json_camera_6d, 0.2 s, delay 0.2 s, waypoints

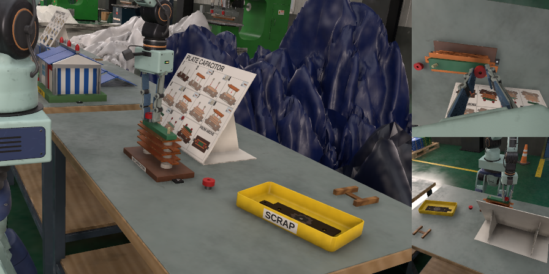R -155 -68 1297, -9 95 29, -79 -25 57, 28. Base. Camera 457, 9 -95 -29
{"arm": {"position": [-0.155, -0.068, 1.297], "rotation": [-0.612, 0.181, -0.770, -0.786, -0.247, 0.567], "gripper": 0.028}, "base": [0.000, 0.000, 0.000]}

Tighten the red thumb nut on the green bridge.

{"arm": {"position": [-0.156, -0.068, 1.296], "rotation": [-0.996, -0.088, -0.027, 0.000, -0.293, 0.956], "gripper": 0.000}, "base": [0.000, 0.000, -0.001]}
